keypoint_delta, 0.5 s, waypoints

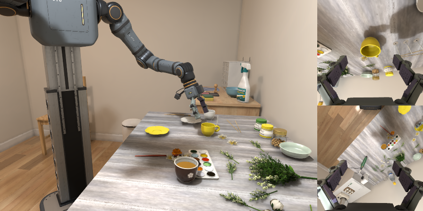R -105 -217 537, 0 100 0, 82 0 58, 106. L 207 267 899, 38 90 -22, 50 0 86, 106. Camera 1110, 0 24 97, 100 0 0

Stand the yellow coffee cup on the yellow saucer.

R500500500500500501500500501 L514528495489499482510500520
